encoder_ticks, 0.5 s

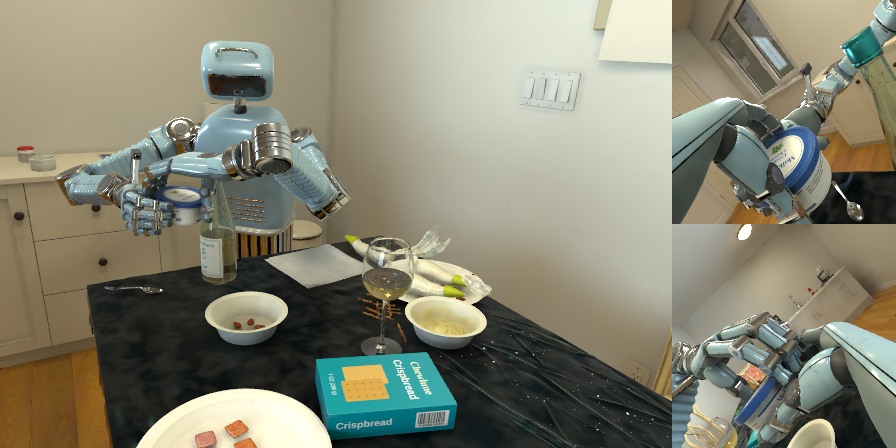R joints 65 52 -46 111 30 -12 124, 601 95 223, -25 97 -6, 96 26 12, 85, tips 16 43 129, 25 150 128, 6 140 128, -11 138 123, -28 144 107. L joints 80 47 -12 61 115 -101 -55, 604 114 229, -6 -28 -96, 7 96 -28, 97, tips 15 -31 129, 25 -145 127, 6 -143 128, -11 -140 122, -27 -142 106. Torso joints 215. Camera 1392 630 513, -91 -24 -33, -27 96 4
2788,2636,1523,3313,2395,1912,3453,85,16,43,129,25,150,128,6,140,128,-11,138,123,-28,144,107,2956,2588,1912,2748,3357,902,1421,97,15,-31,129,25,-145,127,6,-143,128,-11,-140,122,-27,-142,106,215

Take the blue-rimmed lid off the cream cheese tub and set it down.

2787,2634,1524,3313,2394,1910,3454,87,16,42,130,25,152,128,6,142,128,-11,140,123,-28,146,107,2955,2587,1913,2750,3357,904,1423,78,16,-52,131,24,-128,130,6,-134,128,-11,-135,123,-27,-142,106,215
